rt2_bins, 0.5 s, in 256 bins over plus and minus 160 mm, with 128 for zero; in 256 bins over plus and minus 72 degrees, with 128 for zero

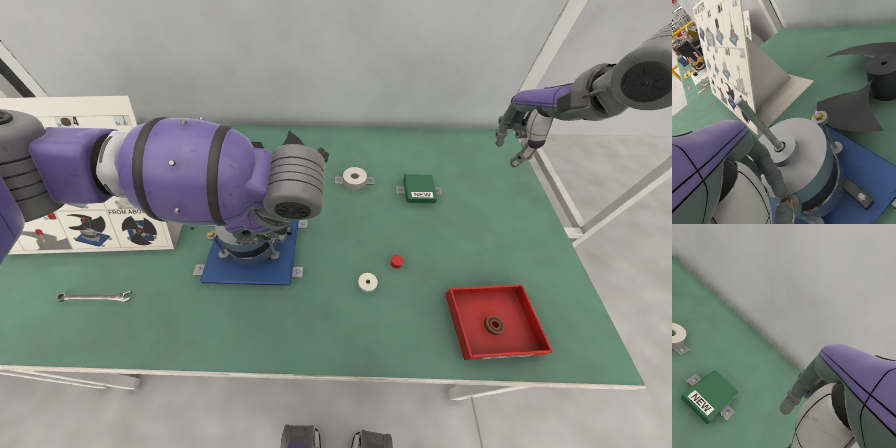R 530 -267 202, 0 0 -100, 97 23 0, 22, tips 15 21 124, 15 73 126, 7 43 74, -10 40 66. L 385 157 92, 4 -6 -100, -22 -97 5, 1, tips 17 -33 106, 19 -54 108, 7 -43 74, -10 -40 66. Base. Head 4 55. Camera 114 6 537, 57 4 -82, 8 -100 0

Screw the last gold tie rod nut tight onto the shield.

0 128 128 128 128 128 128 195 128 128 128 128 128 128 128 128 128 128 128 128 130 129 127 128 128 65 254 129 124 127 129 132 127 128 128 124 128 128 123 128 128 128 128 128
